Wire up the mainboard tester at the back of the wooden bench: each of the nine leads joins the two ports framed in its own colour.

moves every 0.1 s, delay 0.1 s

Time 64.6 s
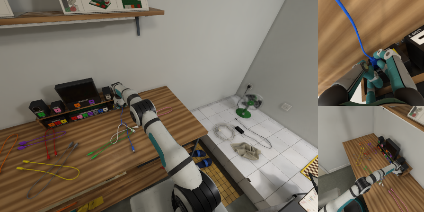C543 R420682446487595528460469586038t500528600i521495647m515521648r483521648l479494647e484598346

R506479490i500499500m503502500
R505484492m500501499r500501500
Rr499501500l500499500
Ri500499499m498501499r499501499
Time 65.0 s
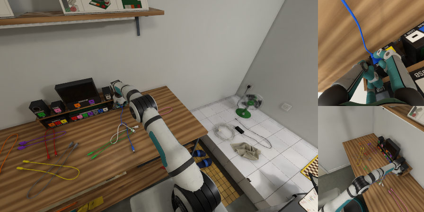C543 R421676443487595528460469586040t500528600i521494647m518522648r484522648l479494647e485590344

Rm499501499
hold
R503493496
R506482490
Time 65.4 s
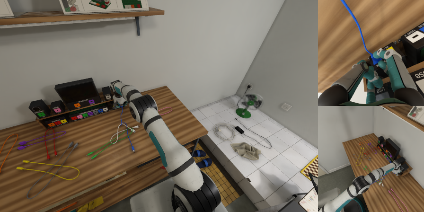C543 R421677443487595528460469586040t500528600i521493646m517523647r483523647l479493647e485590344

R509477486500503501500
R512482487498511502500
R519489487495519502500
R530492485492526503500
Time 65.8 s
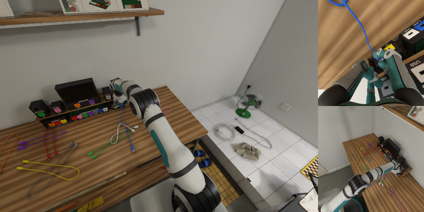C543 R425669438488595528471470591041t500528600i521493646m517523647r483523647l479493647e488580340

R539493482492530503500
R544495480492531501500
R545497480492531500500
R547498481492532500500
